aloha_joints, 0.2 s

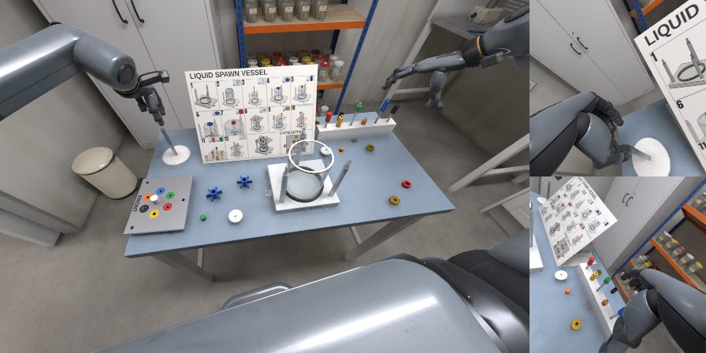R joints -47 120 15 61 -13 59 108, 517 -583 219, 0 1 -100, 91 42 0, 96, tips 17 -31 110, 31 124 111, 6 125 112, -20 124 109. L joints 80 60 -68 78 -112 67 -133, 691 173 173, 0 -1 -100, -99 -13 0, 34, tips 17 -22 124, 26 -72 125, 6 -72 124, -13 -40 67. Torso joints 587. Base. Head -15 54. Camera 121 -19 533, 57 -15 -81, -26 -97 0
[1.396, 1.041, -1.183, 1.361, -1.958, 1.169, -2.317, 0.35, 0.017, -0.022, 0.124, 0.026, -0.072, 0.125, 0.006, -0.072, 0.124, -0.013, -0.040, 0.067, -0.815, 2.086, 0.261, 1.068, -0.229, 1.037, 1.890, 1.00, 0.017, -0.031, 0.110, 0.031, 0.124, 0.111, 0.006, 0.125, 0.112, -0.020, 0.124, 0.109, 0.587, 0.000, 0.000, 0.000, -0.261, 0.936]

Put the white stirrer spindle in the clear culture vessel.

[1.371, 1.062, -1.189, 1.394, -1.970, 1.149, -2.299, 0.26, 0.017, -0.028, 0.124, 0.026, -0.067, 0.125, 0.006, -0.068, 0.124, -0.013, -0.040, 0.067, -0.811, 2.085, 0.261, 1.070, -0.234, 1.036, 1.892, 1.00, 0.017, -0.030, 0.111, 0.031, 0.124, 0.111, 0.006, 0.126, 0.112, -0.020, 0.124, 0.109, 0.587, 0.000, 0.000, 0.000, -0.261, 0.936]
